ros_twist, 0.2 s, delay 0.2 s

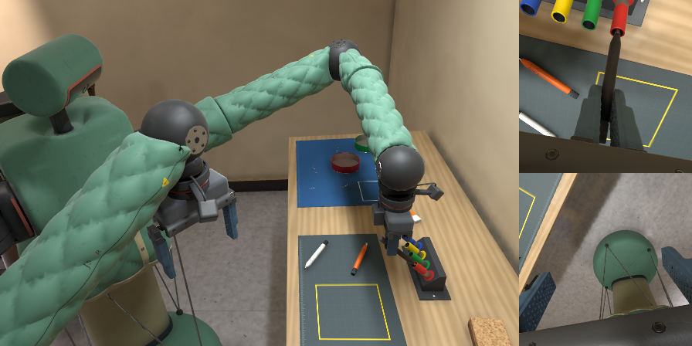R 541 44 330, 0 0 -100, 0 -100 0, 110. L 648 438 130, 0 0 -100, 71 -70 0, 10. Camera 974 -157 759, -67 52 -54, 65 75 -9

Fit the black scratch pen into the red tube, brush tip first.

right_twist: {linear: {x: 0.000, y: 0.000, z: 0.000}, angular: {x: 0.00, y: 0.00, z: 0.00}}
right_gripper: {position: 0.110}
left_twist: {linear: {x: 0.011, y: 0.010, z: -0.016}, angular: {x: 0.00, y: 0.00, z: 0.00}}
left_gripper: {position: 0.000}
